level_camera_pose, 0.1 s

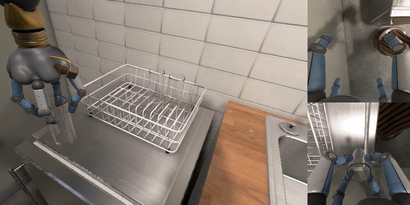R -253 300 366, 0 100 0, -96 0 -29, 57, tips 0 -37 178, 37 0 179, 0 39 178, -37 0 179. L -732 138 296, 0 100 0, 96 0 29, 195, tips 0 110 179, 110 0 179, 0 -110 179, -110 0 179. Camera 1309, 4 58 82, 100 -7 0
R437575342500600500404500471057t500500500i500500500m500500500r500500500 L317535324500600500596500529195t500500500i500500500m500500500r500500500

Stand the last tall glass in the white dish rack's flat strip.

R437565342500600500404500471042t500517492i472500487m500474488r528500487
